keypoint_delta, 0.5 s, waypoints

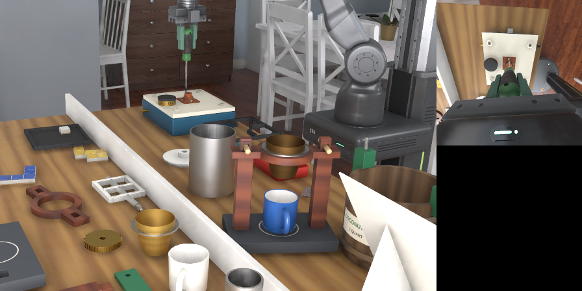R -84 376 1925, 0 100 0, 81 0 59, 33. Base. Camera 1403, 1 34 94, 100 -4 0

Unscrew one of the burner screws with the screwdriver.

R501488494508500553496500447 B500500500
